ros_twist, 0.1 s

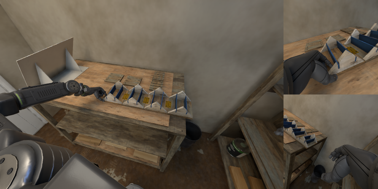R 449 -290 202, 7 30 -95, 92 34 18, 48, tips 13 9 105, 18 69 106, 3 70 105, -11 70 102, -23 72 92. L 441 475 38, 12 -49 -86, -97 -23 0, 12, tips 12 -22 104, 12 -57 105, 5 -37 62, -8 -34 56, -18 -33 50. Base. Head 28 44. Camera 125 39 535, 64 34 -69, 47 -89 0

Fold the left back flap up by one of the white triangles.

right_twist: {linear: {x: 0.000, y: 0.000, z: 0.000}, angular: {x: 0.00, y: 0.00, z: 0.00}}
right_gripper: {position: 0.047}
right_thumb: {thumb_x: 0.000, thumb_y: 0.000, thumb_z: 0.000}
right_index: {index_x: 0.000, index_y: 0.000, index_z: 0.000}
right_middle: {middle_x: 0.000, middle_y: 0.000, middle_z: 0.000}
right_ring: {ring_x: 0.000, ring_y: 0.000, ring_z: 0.000}
right_little: {little_x: 0.000, little_y: 0.000, little_z: 0.000}
left_twist: {linear: {x: 0.000, y: 0.000, z: 0.000}, angular: {x: 0.00, y: 0.00, z: 0.00}}
left_gripper: {position: 0.012}
left_thumb: {thumb_x: 0.000, thumb_y: -0.011, thumb_z: 0.000}
left_index: {index_x: 0.001, index_y: 0.011, index_z: 0.000}
left_middle: {middle_x: 0.000, middle_y: 0.000, middle_z: 0.000}
left_ring: {ring_x: 0.000, ring_y: 0.000, ring_z: 0.000}
left_little: {little_x: 0.000, little_y: 0.000, little_z: 0.000}
cmd_vel: {linear: {x: 0.000, y: 0.000}, angular: {z: 0.00}}
head: {pan: 0.00, tilt: 0.00}
